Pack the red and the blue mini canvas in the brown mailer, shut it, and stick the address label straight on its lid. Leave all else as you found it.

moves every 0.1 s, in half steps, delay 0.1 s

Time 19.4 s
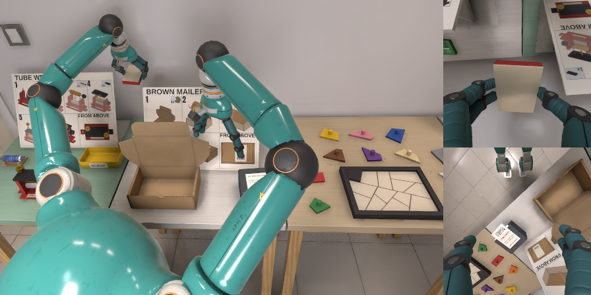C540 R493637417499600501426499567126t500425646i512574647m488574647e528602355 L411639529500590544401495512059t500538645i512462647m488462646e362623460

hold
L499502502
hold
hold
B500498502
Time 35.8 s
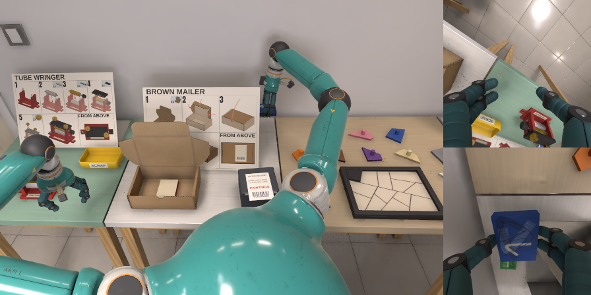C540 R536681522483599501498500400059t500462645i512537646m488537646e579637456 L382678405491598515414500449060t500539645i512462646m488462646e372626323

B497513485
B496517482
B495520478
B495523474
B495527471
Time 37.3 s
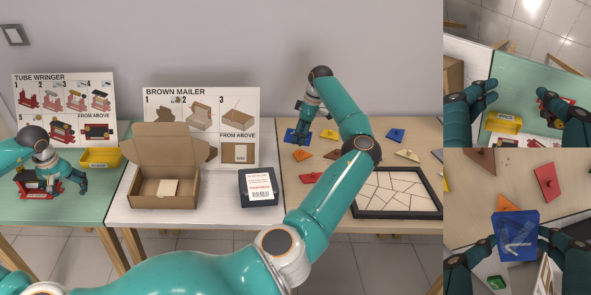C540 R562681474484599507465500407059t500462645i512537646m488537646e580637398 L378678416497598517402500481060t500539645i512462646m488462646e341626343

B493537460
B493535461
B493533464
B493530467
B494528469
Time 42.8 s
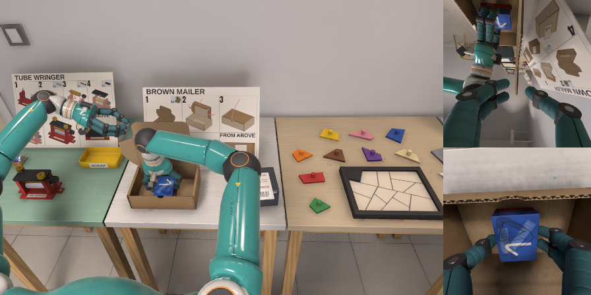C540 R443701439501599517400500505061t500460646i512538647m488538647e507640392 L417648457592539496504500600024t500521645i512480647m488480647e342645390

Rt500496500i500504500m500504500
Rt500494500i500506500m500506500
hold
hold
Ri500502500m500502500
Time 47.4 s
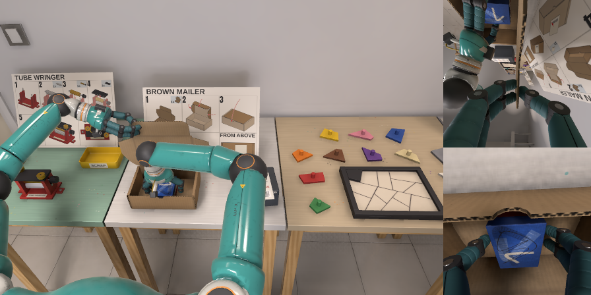C540 R443706439500596529400498505084t500449646i512550646m488550647e511642392 L427652457592539495505500600000t500508645i512493646m488493646e346647392

L498502493545500497500t500479488i500517492m500517492e451502475
Re489494501 L497502491555500498500
L497502491555500498500i500518491m500515492
L497502491557500498500
L497504489557500498500
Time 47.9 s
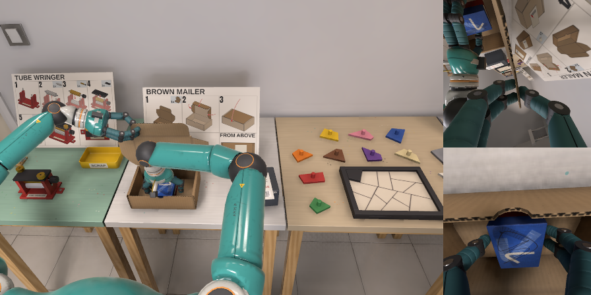C540 R443706439500596529400499505084t500449646i512550646m488550647e511640392 L426652455593536510505463593000t500508645i512492647m488496646e336648386

Ri500505501 L498506487557500497500i500521490m500512494
L498508487557500497500
L497510489557500497500
L498512491557500497500
L498514491557500497500
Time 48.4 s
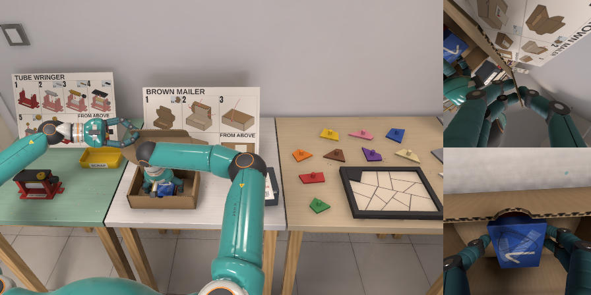C540 R443706439500596529400498505084t500449646i512551647m488550647e511640392 L426654452593524526503421561000t500509645i512490647m488497645e326656379

L498514491557502498500
L498516493557502498500i500523489m500510495
L499518496557500497500
Ri500504500 L499518498557500497500
Ri500503500 L498520499557500498500
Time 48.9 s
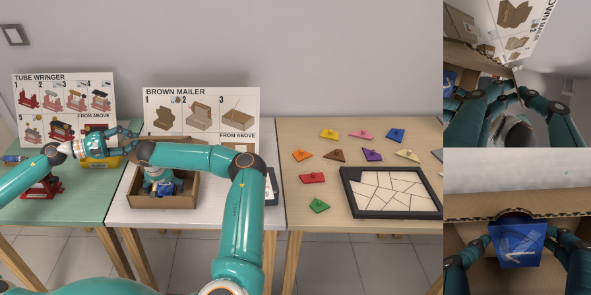C540 R443706439500596529400498505084t500449646i512551647m488550647e511640392 L426657449594505534501401513000t500508645i512490647m488497645e323672374

L499520502557500498500
L499520504557500497500
L499520504557500497500
Ri500502501 L500518506552500499500
L501512504534500500500
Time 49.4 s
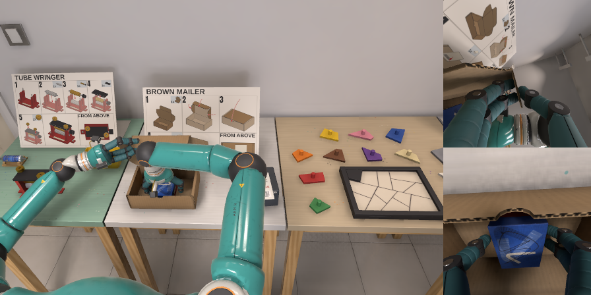C540 R443706439500596529400498506085t500449646i512552646m488550647e511641392 L426661449594484531498408461000t500508645i512491647m488497645e333696371

Ri500501501 L499504502513500500500
hold
Ri500501501
L500498500498500499500t500483491i500517492m500507497
Ri500500501 L500492500477500501500t500494498i500506498m500503499
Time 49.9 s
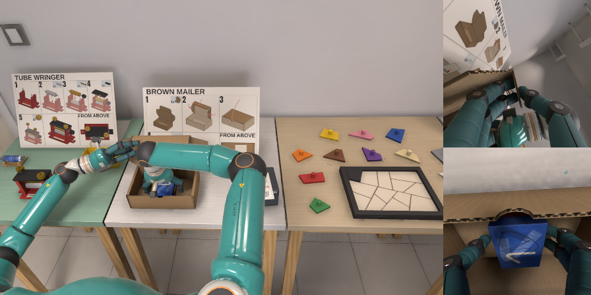C540 R443706439500596529400498506084t500449646i512551647m488550647e511640392 L426663450594480529497415448000t500508645i512491647m488497645e337701371

L500484500451500502500t500501500i500499500m500499500
L501482498441500501500t500502500i500498500m500498500
R501510498 L501484498441500503500t500503500i500497500m500496500
R502508499 L500486500441502503500t500503499i500497500m500495500
R501502498i500500501 L499486502439500502500t500508499i500493499m500489500
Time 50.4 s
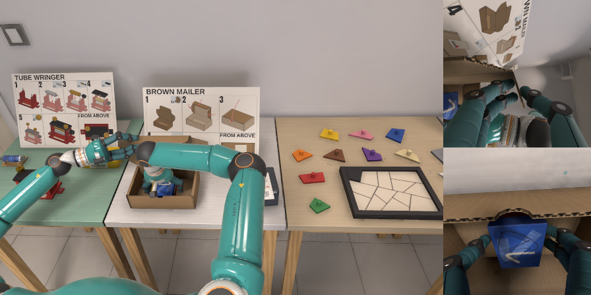C540 R443706439500596529400498506084t500449646i512551647m488550647e511640392 L426659449594497534500400492005t500513646i512488647m488494646e326684373

R501488498 L498486501439500502500t500508499m500490500
R499470496i500499500 L489482501441500503500t500507500i500496500m500492501
R499440496i500499499 L468480496447500503500t500501500
R500422492t500504500i500498499m500496500 L450478491459502504500t500501500i500498500m500496501
R509416484500496500500t500511500i500491500m500488500 L452480492482506511500
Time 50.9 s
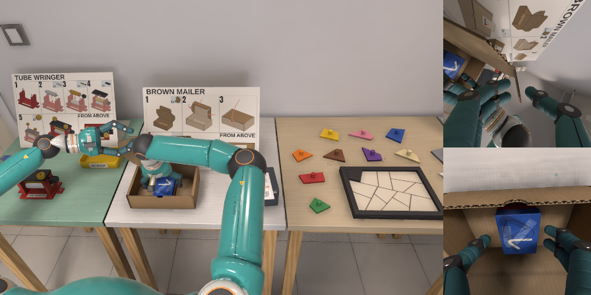C540 R443696438501596529400500505084t500449646i512550647m488550647e510637391 L421655449594518530502411545021t500521645i512482647m488483646e321662374

R523422478498488501500t500511500i500488500 L465484498506510523500
R555434490495472503500t500508500i500488500m500488500 L480492504526514533500
R586446505493456502500t500505500i500488500m500488500e587484468 L489496507539520537500m500499500
R600452514494446505500t500508500i500488500m500488500e593494463 L495500509543526538500
R596452514496440507500t500511500i500488500m500488500e582502464 L495500509545528537500
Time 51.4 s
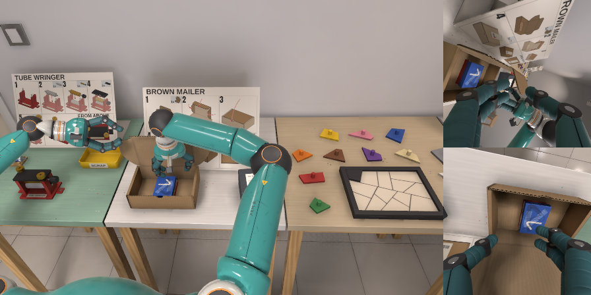C540 R457678436493596526402498480056t500461646i512535647m488533647e524629386 L413653449590537523531409527024t500522645i512480646m488480647e321655375

R589454517498436508500t500512500i500487500m500489500e569508466 L495500509543530536500
R578458519500436508500t500512500i500494500m500495500e550510473 L495502511541530536500
R566462522503436509500t500506500i500494500m500495500e532508483 L495502511541534536500
R553468524505438510500t500505500 L495506511538536534500
R541472529509438511500t500503499i500495499m500495499 L497506511538538534500
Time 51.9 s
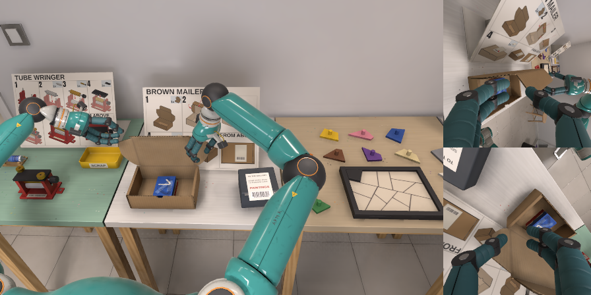C540 R479666441472595516431492429028t500476646i512522647m488521647e541631378 L411653451580558517560424477024t500522645i512480646m488480647e329650381

R530480532510438514500t500501500i500499500m500499500 L497506511536540534500
R518486537512438514500t500501500 L497506511534542533500
R508492542514440515500 L497506511532544531500
R500498542515450513500 L497506511531546530500
R496502534514462510500 L497508511529548530500
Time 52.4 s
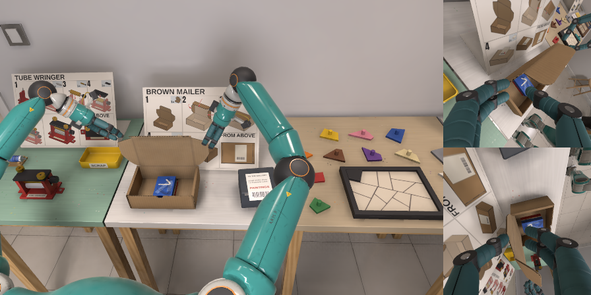C540 R484661451454589505481496402024t500479646i512520647m488519647e536635382 L410655454565575510559458431024t500522645i512480646m488480647e340645388

R496500520508478507500 L497508511527550529500
L497508511525552528500
L495506509523554526500
L495506509520554525500
L495506509519556527500
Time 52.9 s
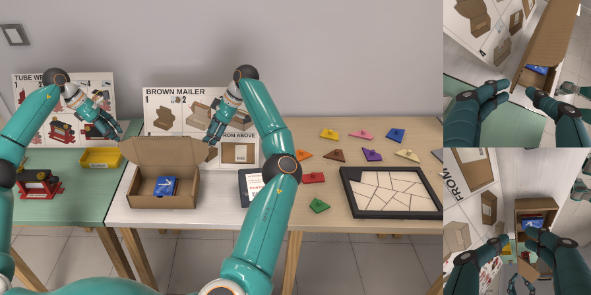C540 R484661455450586502495500400024t500479646i512520647m488519647e530636385 L408657457547588502524489404024t500522645i512480646m488480647e353639394

L496506507516552524500
L497504503509532513500
L499502502503512505500
hold
L500500500
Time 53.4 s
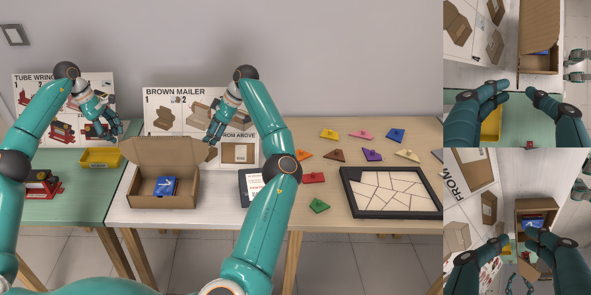C540 R484661455450586503495500400024t500479646i512520647m488519647e530636385 L407658459534594498494499400024t500522645i512480646m488480647e363635396

hold
hold
hold
L502500499
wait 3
R491516502502500499500 L505516497502500501500
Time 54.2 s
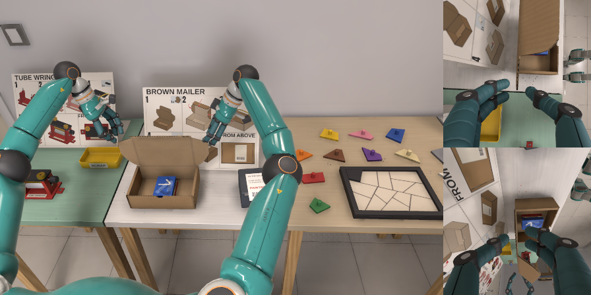C540 R484661455450586503495500400024t500479646i512520647m488519647e530636385 L407658458534594498495500400024t500522645i512480646m488480647e363635396

R482532503t500504500i500495500m500496500e509512497 L512532495504500499500t500497500i500504500m500504500
R482536503t500504499i500497499m500497499e507514498 L513538498t500496500i500505500m500505500
R482532503502498501500t500511496i500491497m500491497e504514499 L511534499
R483534501t500502499i500498499m500498499 L513534500t500500501i500501500m500501500
R485528502t500507498i500494499m500494499 L511528499t500496499i500503499m500504499
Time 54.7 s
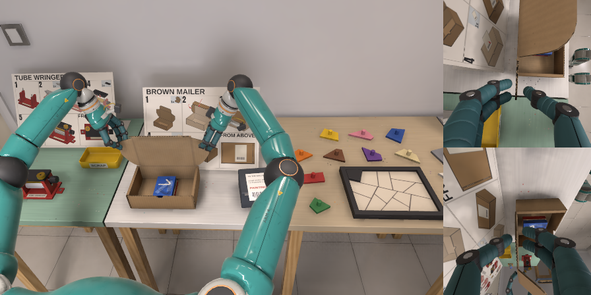C540 R479670455450587504495502400011t500486643i512514645m488514645e532639385 L410667458534594499495501400017t500518645i512485646m488484647e359640396

R489516501t500497502i500501501m500502501 L507518498t500498500i500501500m500501500
R496506501t500502500i500498500m500499500 L502506501t500497499i500503499m500503499
Rt500496502i500502501m500503501 Lt500500501i500499501m500499501
Rt500501501i500498501m500498501 Lt500497500i500503500m500503500
Rt500502501i500497501 Lt500496501i500504501m500504501
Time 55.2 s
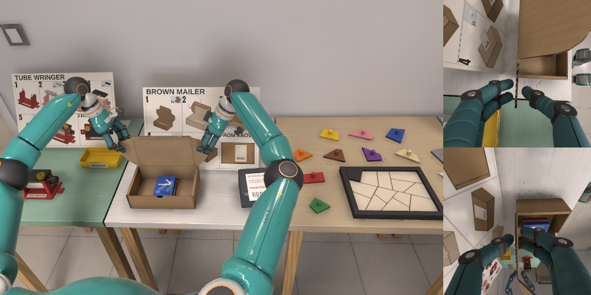C540 R477672455450587504495502400010t500486644i512513646m488513645e532641385 L411670458535594499495501400012t500516645i512486646m488486646e359642396

Rt500504501m500496501 Lt500495500i500505500m500505500
Rt500504500i500495500m500496500 Lt500496500i500505500m500505500
Rt500505500i500495500m500495500 Lt500495500i500506500m500506500
Rt500505500i500495500m500495500 Lt500495500m500506500
Rt500501500i500499500m500495500 Lt500499500i500501500m500501500
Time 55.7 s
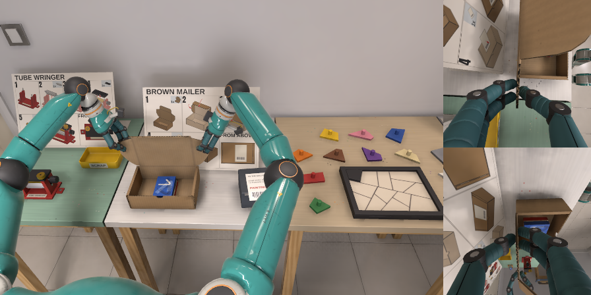C540 R478672455450587504495502400001t500490646i512508647m488509647e532641386 L411670458535594499495501400001t500510646i512492647m488492647e359642396

Rt500508496i500493497m500495497 Lt500492495i500507496m500507496
Rt500516491i500487493m500489494 Lt500483491i500513493m500513493
Rt500523487i500482491m500484491 Lt500478487i500518490m500518490
Li500516492
R501500498500504500500m500484492 L501500498502496501500i500517492
R498500491500524500500i500482491 L500500492500476500500
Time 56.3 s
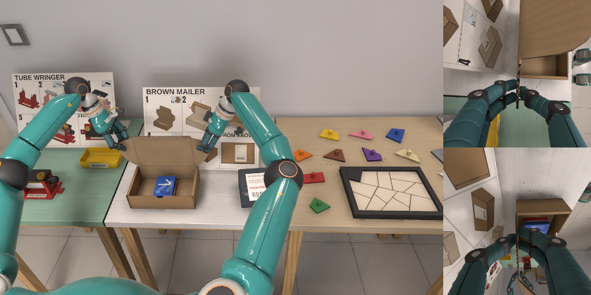C540 R477672455450587504495502400000t500493645i512507646m488507646e532641386 L412670458535594500495502400000t500508645i512494646m488494646e359642396

R497502482500544500500 L501498484500456500500
R496502478500552500500 L504498480501448498500e453498484
R494502479499554502500 L506498481501446498500
R489502480501554502500 L508500480501446496500
R487504479504554501500e529480473 L510500480503446497500
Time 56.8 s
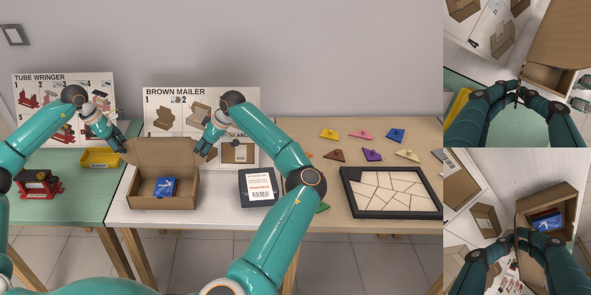C540 R477672451456586525454502411000t500492645i512506646m488507646e543641379 L412670454531594515537503407000t500508644i512495646m488492647e349642393

R486506479506554502500 L513500479506446495500
R484506478508554502500 L516502476508446494500
R482508478510554503500 L518504476508448494500
R479510479513552504500 L517504478511450493500
R481512482515552505500 L519506479513450491500
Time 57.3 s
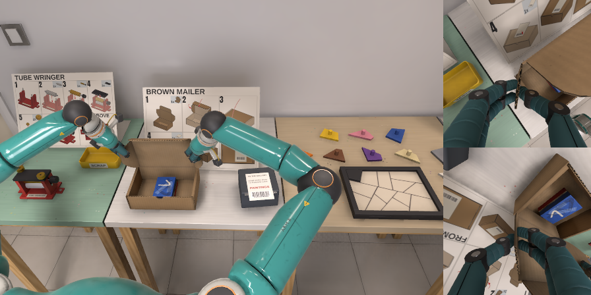C540 R473673446473582550417506445000t500492645i512506646m488507646e549636373 L414671448522591536578506437000t500508644i512494646m488493646e342642389

R479512481515552507500 L521506479514448490500
R478514483515550507500 L523508480514450490500
R477516485519550508500 L523510480516450488500
R477518485522548511500e455504532 L521512479519452485500e517500512
R480522483526544510500 L521514479526458485500e517502512
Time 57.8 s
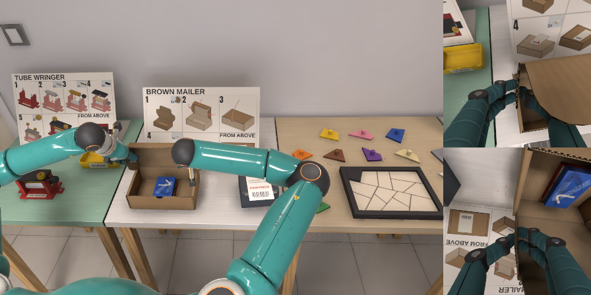C540 R469675441496571570400503491000t500492645i512506646m488506646e544635377 L419673443508582556598503482000t500508644i512493646m488493646e343641390

R485530481536532507500 L515522477533470489500
R490538478543516503500 L508530473540486493500
R500540479544496492500 L502532473544506501500
R505540483538482484500 L496530478541518508500
R505526489522484488500 L498518487526516510500
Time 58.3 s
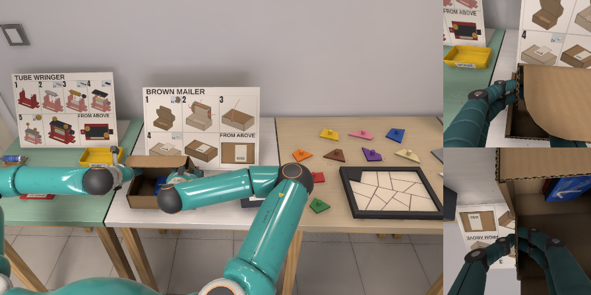C540 R467682435505542591400500506000t500492645i512506646m488506646e537642383 L420680436503558582600500496000t500508644i512493647m488494646e343646391

R501514498508494494500
hold
hold
Lt500485492i500514493m500513494
Lt500495498i500505498m500505498
Rm500486493 Lt500501500i500499500m500499500
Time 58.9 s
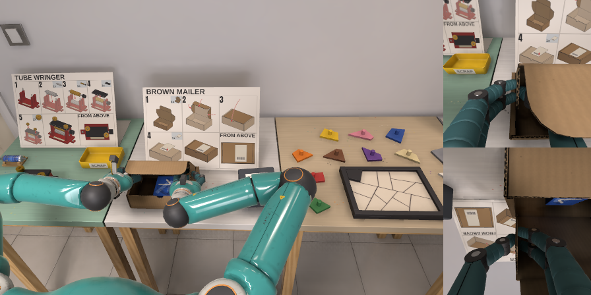C540 R467683434502535594400503501000t500492645i512506646m488506646e539645382 L419681435506552585600503491000t500508644i512493646m488493646e341649390

Lt500502500i500498500m500498500
Lt500503500i500497500m500497500
L501498502t500504499i500497499m500497499
Lt500505500i500495499m500494499
Lt500505501i500495499m500495499
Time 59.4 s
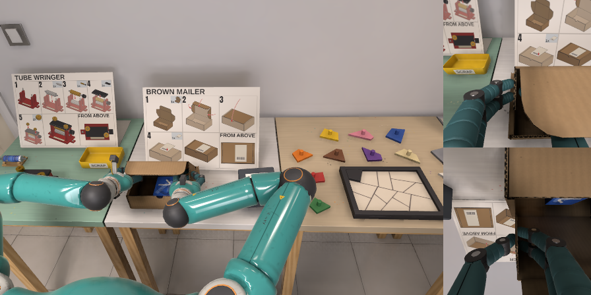C540 R467683433502535593400503501000t500492645i512506646m488506646e539645382 L419681435506552585600503491007t500512644i512487647m488488647e341649390

Lm500495500
Li500499500m500499500
L499500498496500499500t500502500
L497500474481500501500
L492496452464500502500t500505500i500496500m500496500
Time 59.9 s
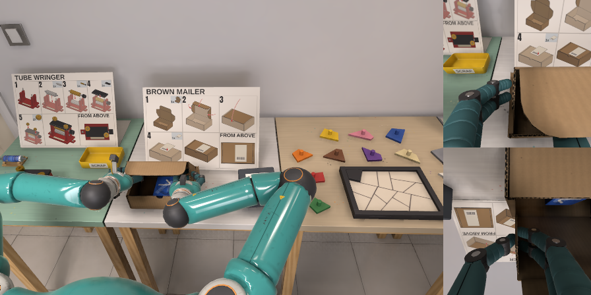C540 R467683433502536593400503501000t500492645i512506646m488506646e539645382 L419681434506554584600503491016t500517645i512484646m488484646e341648390

L473492450453500503500t500513500i500487500m500487500
L455490463448502505500t500514500i500486500m500486500
L451482475451510510500
L458472481457520516500
L480462483466536523500
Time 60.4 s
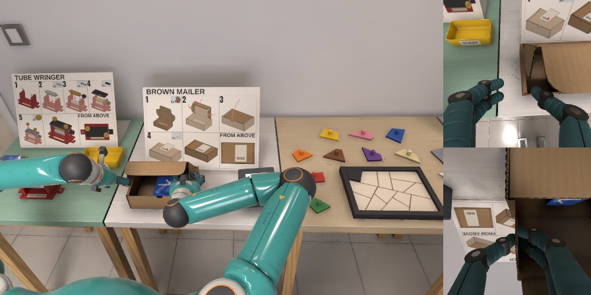C540 R467683434501535593400503501000t500492645i512506646m488506646e539645382 L410678423505584554599505484043t500531645i512471646m488471646e334641384

L500456485472548525500
L515452492475554526500e533468514
L523450501476556524500
L531450507475558520500
L540454514476558516500e562468523
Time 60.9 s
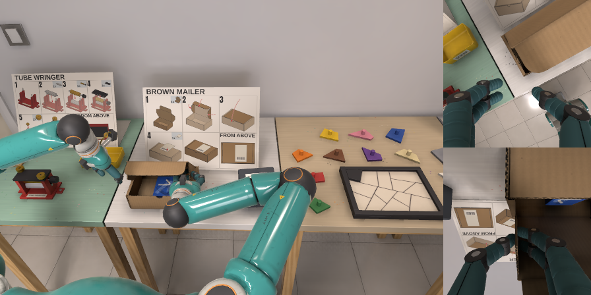C540 R467684433501535593400503501000t500492645i512506646m488506646e539645382 L412666420503596528577515439045t500532645i512470646m488470646e340633386

L549458523477558514500e572452518
L560464531478560512500e587452518
L568472537476560510500e600456516
L573482543477558506500e613462513
L572492545480552502500e615474508
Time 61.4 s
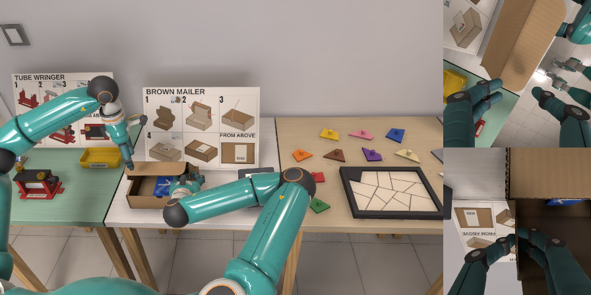C540 R467684434502536593400503501000t500492645i512506646m488506646e539645382 L428656427501600503531502405045t500532645i512470646m488470646e362622391

L564502543484544499500e611494506
L557510538486538498500e611510506
L542528527490526499500
L524536516496516499500
L508524509
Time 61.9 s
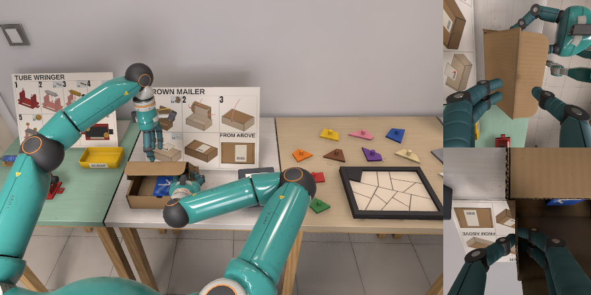C540 R467684433501536593400503501000t500492645i512506646m488506646e539645382 L444659435499599488497488401045t500532645i512470646m488470646e391621393

L503508503500502500500
hold
hold
L498510499
L497520495500498500500
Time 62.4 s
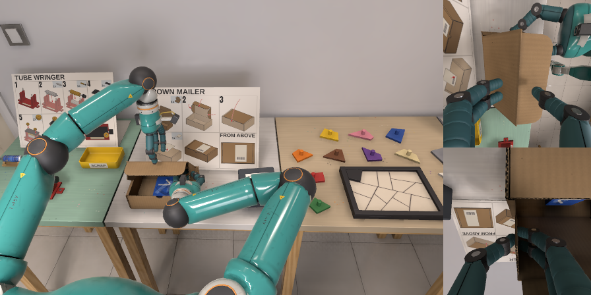C540 R467684434501536593400503501000t500492645i512506646m488506646e539645382 L444661436499599488495488401045t500532645i512470646m488470646e393623393

L498524493
Rt500517491i500487494m500489495 L500522494
Rt500506497i500495498m500496498 L499514496
Rt500499500i500501500m500501500
Rt500498500i500502500m500502500
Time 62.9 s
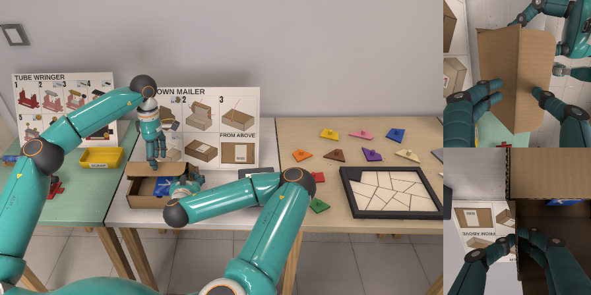C540 R467684433501536593400503500000t500491645i512507646m488507646e539645382 L444666434499599488495488401045t500532645i512470646m488470646e389625395

Rt500497500i500503500m500503500
Rt500496500i500504500m500504500
Rt500494500i500507500m500506500
hold
Ri500504500
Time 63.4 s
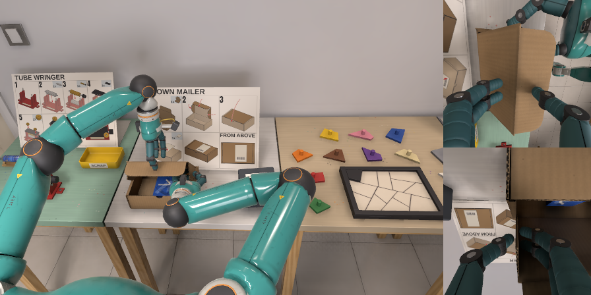C540 R467684434502536593400503501010t500485645i512513646m488512646e538645382 L444666434499599488495487401045t500532645i512470646m488470646e389625395

hold
R501498496498500499500t500499500m500502500
R500498473485500502500
R501496448470500501500e507470492
R507494442464500502500e513462485 L501506496498500499500t500496500i500503500m500502500e498498499
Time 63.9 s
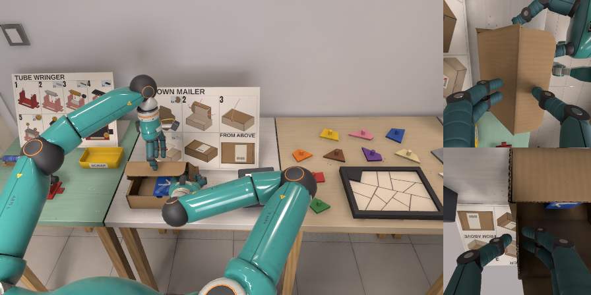C540 R467684430502543590400503500015t500483645i512516647m488516646e539644382 L444666434499599487495487401045t500532645i512470646m488470646e389625395

R518494447460500502500e526462477 L500514492496500501500t500493498i500505499m500505499e499508502
R541494460453502503500 L500520487494500500500t500491498i500507499m500506499
R556486475453500503500 L500520485494500500500t500507501i500495501m500495501
R539490489470500503500 L500522487t500511502i500492501
R513496498 L499524489502500501500i500493501m500494501
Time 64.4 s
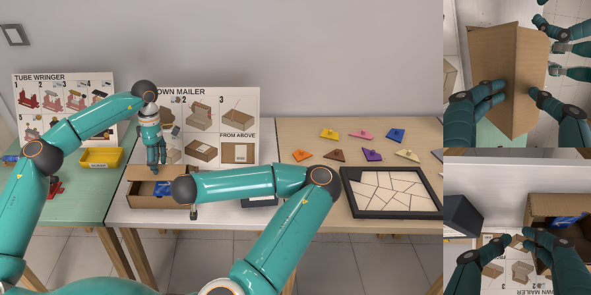C540 R476682418501574568400501500016t500483645i512516647m488516646e549635373 L444670431499599483496483402041t500529645i512471646m488471646e387627395

L498524491504500499500t500515500i500487500m500490500
R500500500498500499500 L498520493504500499500t500513500i500491500m500490500
L499518496504500499500t500511500i500494500m500490500
L501518496i500499500m500494500
L501518498502500499500t500497500i500503500m500503500
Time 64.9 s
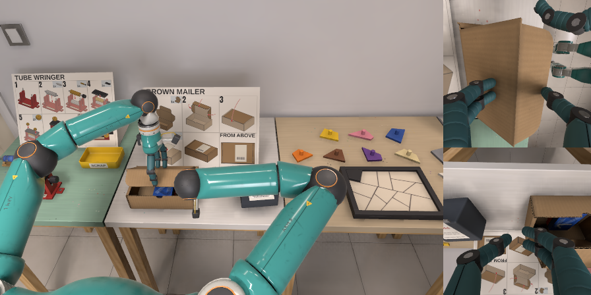C540 R477682418501576565400501500016t500483645i512516647m488516646e551634371 L444675430499599487495487401073t500548646i512459647m488457647e383628396

L500518500t500492500i500506500m500507500
L500516500502500501500t500494500i500502500m500504500
L500516500t500501500i500495500m500496500
L499514502t500506500i500490500m500491500
L499512504500500500500t500506500i500490500m500491500
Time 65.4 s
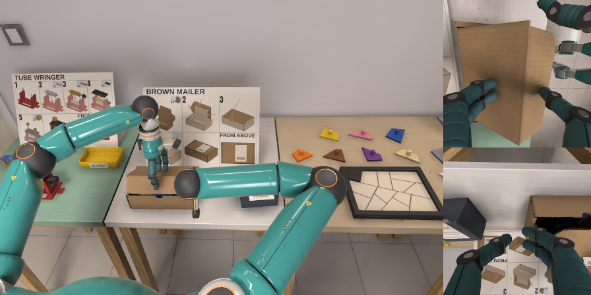C540 R477682418501576565400501500016t500483645i512516647m488516646e551634371 L444679429500599490495490401069t500545646i512459646m488459647e381630397

L499510504t500505500i500494500m500493500
L499510502t500505500i500496500m500493500
L501508504t500514499i500490500m500485499
L501508504t500515499i500486500m500483499
L501506504t500514498i500487499m500490499
